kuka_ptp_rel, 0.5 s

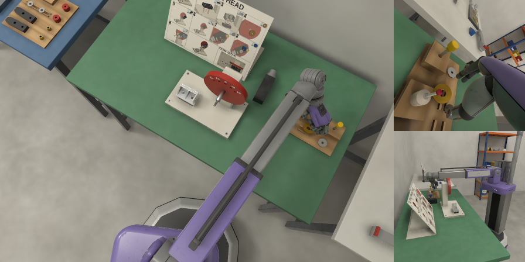R joints 31 87 273 -37 -103 94, 602 -458 73, -16 10 -98, -66 -75 3, 60, tips 15 10 122, 24 85 123, 6 85 123, -9 31 78, -18 32 70. Torso joints 669. Base. Camera 208 -56 1201, 27 4 -96, 12 -99 -1

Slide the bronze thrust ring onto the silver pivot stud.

PTP_REL {A1 0.01, A2 -0.96, A3 6.1, A4 -0.45, A5 0.26, A6 -0.45}
GRIP(60.2)
